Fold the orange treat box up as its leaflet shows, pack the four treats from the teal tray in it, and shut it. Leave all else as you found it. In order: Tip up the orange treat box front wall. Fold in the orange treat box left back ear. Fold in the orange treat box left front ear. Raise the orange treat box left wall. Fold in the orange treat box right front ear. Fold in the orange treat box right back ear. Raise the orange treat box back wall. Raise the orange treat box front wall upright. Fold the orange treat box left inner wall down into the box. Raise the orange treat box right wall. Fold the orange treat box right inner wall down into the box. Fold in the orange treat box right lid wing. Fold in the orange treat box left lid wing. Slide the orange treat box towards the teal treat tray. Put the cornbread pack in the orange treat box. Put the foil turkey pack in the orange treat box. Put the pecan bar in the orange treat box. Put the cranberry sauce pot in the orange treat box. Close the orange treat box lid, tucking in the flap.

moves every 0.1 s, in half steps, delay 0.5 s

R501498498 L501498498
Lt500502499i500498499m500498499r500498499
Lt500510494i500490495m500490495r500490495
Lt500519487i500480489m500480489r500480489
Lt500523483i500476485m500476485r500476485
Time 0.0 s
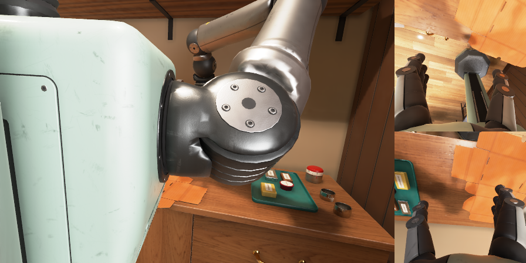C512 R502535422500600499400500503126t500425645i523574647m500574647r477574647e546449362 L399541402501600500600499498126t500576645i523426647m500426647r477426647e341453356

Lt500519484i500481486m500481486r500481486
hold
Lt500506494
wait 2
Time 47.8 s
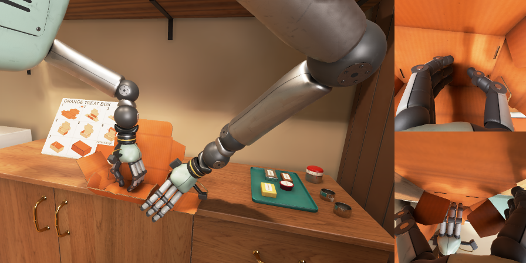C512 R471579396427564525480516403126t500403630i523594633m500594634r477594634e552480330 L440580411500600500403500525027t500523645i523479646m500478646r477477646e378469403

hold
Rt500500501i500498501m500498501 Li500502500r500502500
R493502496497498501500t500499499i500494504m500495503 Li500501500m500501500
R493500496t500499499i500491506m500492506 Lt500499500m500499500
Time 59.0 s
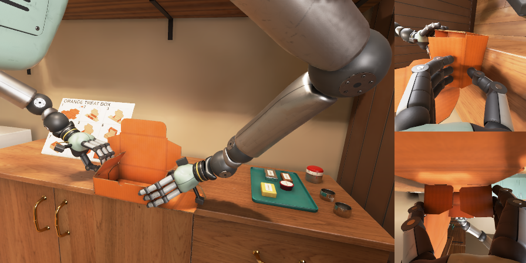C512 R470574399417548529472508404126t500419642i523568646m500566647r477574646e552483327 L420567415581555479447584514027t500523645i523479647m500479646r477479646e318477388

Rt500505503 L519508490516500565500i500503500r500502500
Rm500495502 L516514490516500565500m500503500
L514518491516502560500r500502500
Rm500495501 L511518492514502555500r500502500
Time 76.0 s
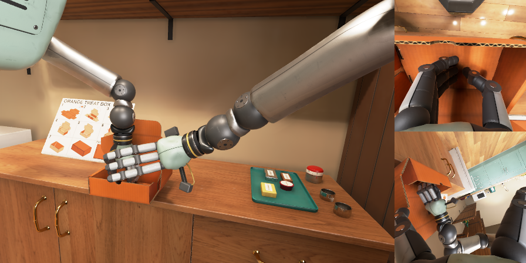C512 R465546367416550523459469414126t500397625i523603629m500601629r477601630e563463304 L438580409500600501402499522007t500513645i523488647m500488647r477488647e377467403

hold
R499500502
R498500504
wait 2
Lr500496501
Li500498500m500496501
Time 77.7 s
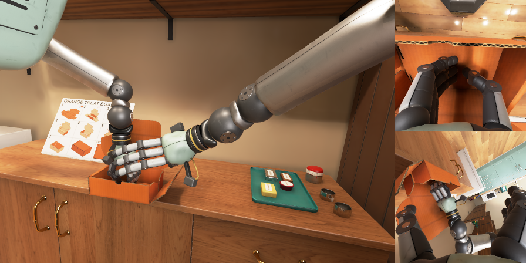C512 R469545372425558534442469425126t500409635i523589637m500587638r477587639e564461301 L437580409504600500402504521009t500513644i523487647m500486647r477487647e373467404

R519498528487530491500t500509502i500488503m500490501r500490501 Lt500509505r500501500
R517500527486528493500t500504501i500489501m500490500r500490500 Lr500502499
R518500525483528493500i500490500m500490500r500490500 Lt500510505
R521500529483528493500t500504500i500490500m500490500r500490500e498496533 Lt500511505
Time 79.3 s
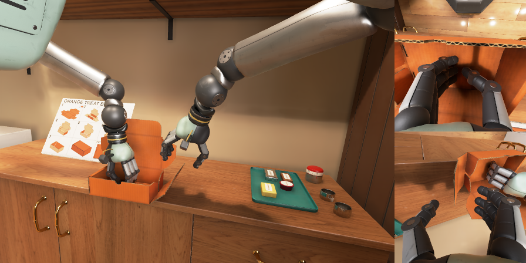C512 R489547395471588538407465508066t500450645i523538647m500533647r477534647e562461319 L437579409511599498403511522006t500512644i523487647m500488647r477488647e368467404

R526532498498496526500t500512500
R521538499499496531500t500512500 Lt500512505
R508548502498494535500t500506498i500495499m500496499r500496499
R491562504496490538500t500502500i500499500m500499500r500499500
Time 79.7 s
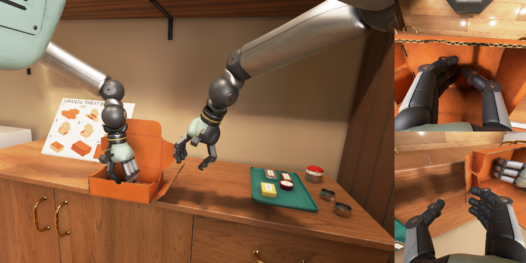C512 R497551396465589528410460516044t500462645i523525647m500524647r477524647e562460319 L437579409511599498403511522007t500512644i523487647m500488647r477488647e368467404

R469556508493488535500t500503500
R445530514491486527500i500501500m500501500r500501500
R433500517492490519500m500501500e478522547
R427484514498494517500e484516530
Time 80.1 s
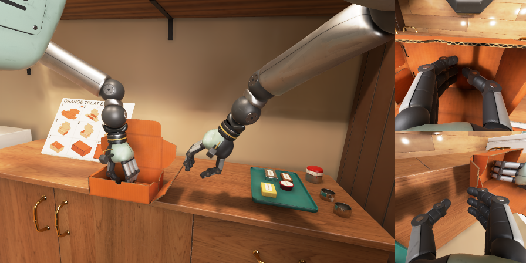C512 R501559396445579525421440514030t500474645i523522647m500521647r477521647e561464316 L437579409511599498403511522007t500513644i523487647m500488647r477488647e368467404

R433484512502498517500e488516519
R438492510502500514500
R445502510502500513500
R450514510502500510500
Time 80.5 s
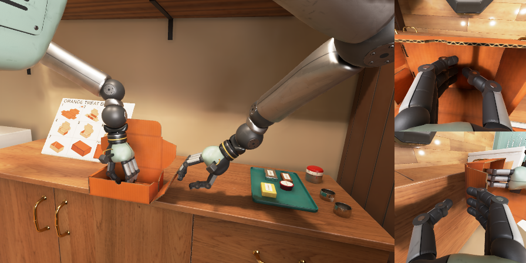C512 R490566398427566515435425512027t500476645i523521647m500521647r477521647e556472327 L437579409510599498403511522007t500513644i523487647m500488647r477488647e368466404

R464524508501500507500
R477532506
R487534502500500496500
R493528501498500483500 Lt500511504
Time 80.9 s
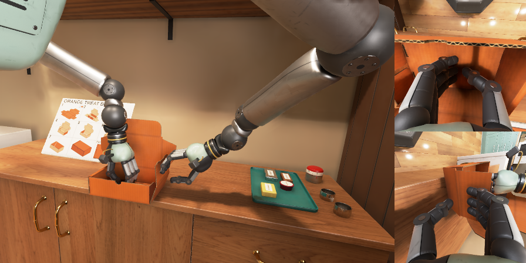C512 R476564400419557515443418510027t500477645i523521647m500521647r477521647e553476330 L437579409511599498403511522007t500513644i523487647m500488647r477488647e368467404

R490520502493502467500
R486510502488502449500i500497499
R481508501488500437500i500497499m500497499 L499526497
R484512501487500434500i500496499r500497499
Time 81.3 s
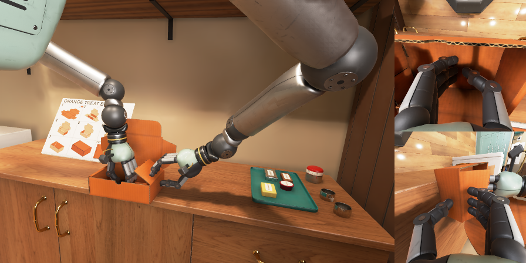C512 R471569402418555515446417509029t500477645i523524647m500523647r477523647e550481333 L437579409511599498403511522007t500513644i523487647m500488647r477488647e368467404

R487514500487500434500m500497500e444478590
R490516502488500437500m500497500r500497499e429478596 Lt500511505
R495516502491500448500i500497500
R497514501494500461500r500498500
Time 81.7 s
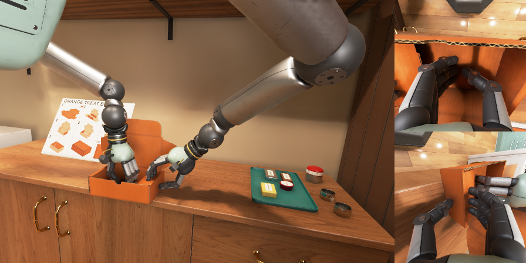C512 R468572402440579511422439514029t500477645i523523647m500523647r477523647e548477341 L437579409511599498403511522007t500513644i523487647m500488647r477488647e368467404

R499512502496500473500 Lt500511506
R500512500498500483500i500499500
R503510499498500490500
R504508500498500495500 Lt500512506
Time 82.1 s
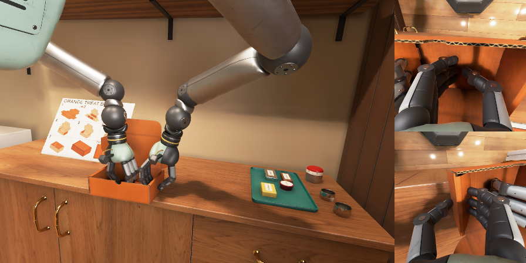C512 R466575402478598504404478517027t500477645i523521646m500521646r477521646e534473359 L437580409511599498403511522006t500512643i523487647m500488647r477488647e368467404

hold
Ri500500501r500500501
R502502501m500500501r500501501 Lt500513505
hold
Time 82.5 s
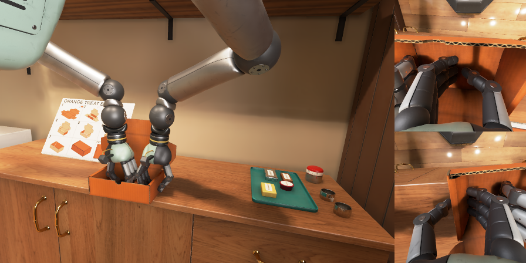C512 R466577402492600502402492517026t500477645i523520646m500520646r477520646e527474365 L437579409511599498403511522006t500512644i523487647m500488647r477488647e368467404

Ri500500499
Rt500504500i500499500m500499500r500495500
R502500501t500505500i500499500r500499500
R503500499t500505500m500499499
R504500500501500503500t500505499i500497499m500495499r500495499 Lt500513505
R507500499502500505500t500514494i500491497m500489497r500488496
R507500499t500523489i500485495m500484495r500483494
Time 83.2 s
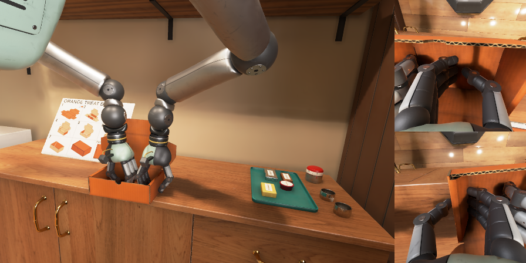C512 R466577402493600501402493518027t500477645i523521647m500521647r477521647e526474365 L437579409511599498403511522006t500512644i523487647m500488647r477488647e368467404

R509500500500500504500t500525487i500484495m500484494r500483494
R510500498500500504500t500525487i500484494m500483493r500482493
R510498498500500504500m500484494r500483494
R507496499502500505500
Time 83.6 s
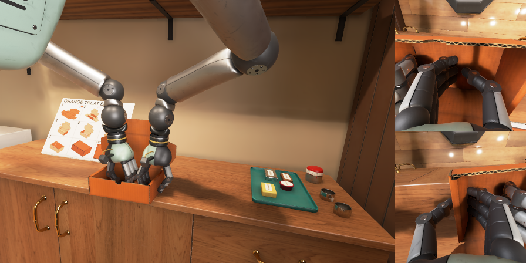C512 R467577402492600502402492517022t500481645i523521647m500520647r477520647e528474364 L437579409511599498403511522006t500512644i523487647m500488647r477488647e368467404

Rt500519490i500491497m500490497
R502492501r500489496
Ri500490497r500488496
Rt500519490i500489496m500489496
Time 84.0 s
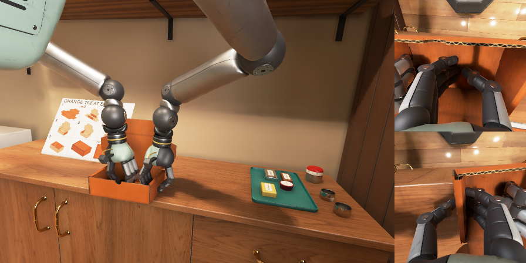C512 R468578402489599502402488517007t500488642i523513644m500512645r477512645e530474362 L437579409511599498403511522006t500512644i523487647m500488647r477488647e368467404

hold
Rt500510495i500495498m500494498r500494497
R502492501t500500499i500501500m500501500r500500499
Rr500501500
